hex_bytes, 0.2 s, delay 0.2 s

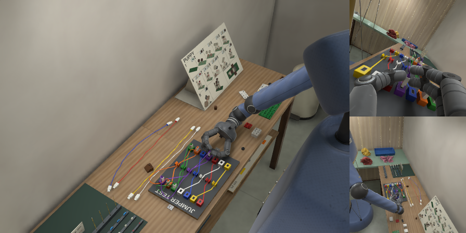R 144 1379 1200, -59 13 -80, -76 -43 49, 4, tips 0 -14 159, 15 13 159, -15 11 161. Base. Camera 1445, -1 69 72, 100 1 0

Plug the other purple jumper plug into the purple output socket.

7EB7ED80D800800800FE9800800800800800800800800800800800800
